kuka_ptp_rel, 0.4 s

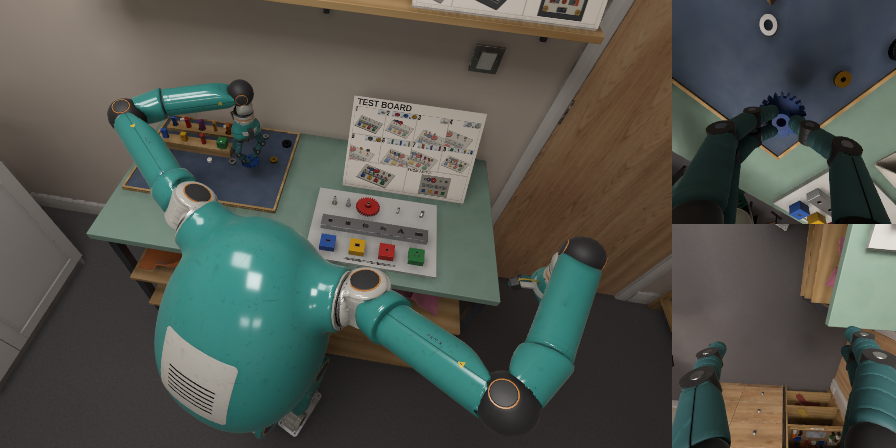R joints 104 141 -69 109 115 -99 -30, 272 -555 1013, 0 0 -100, 89 46 0, 126, tips 0 -75 146, 12 74 147, -12 74 147. L joints 93 99 -54 120 -75 92 20, 424 333 918, -1 0 -100, 89 -46 -1, 11, tips 0 14 145, 12 -14 147, -12 -14 146. Torso joints 372. Base. Camera -286 -327 1824, 54 25 -80, 49 -87 5

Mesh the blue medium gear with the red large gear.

R: PTP_REL {A1 -0.04, A2 -0.06, A3 -0.19, A4 0.10, A5 -0.07, A6 0.16, A7 0.06}
L: PTP_REL {A1 7.42, A2 -21.67, A3 -1.46, A4 -4.63, A5 -4.45, A6 6.56, A7 18.60}
L: GRIP(0.0)
SET_torso({t1 1.0})
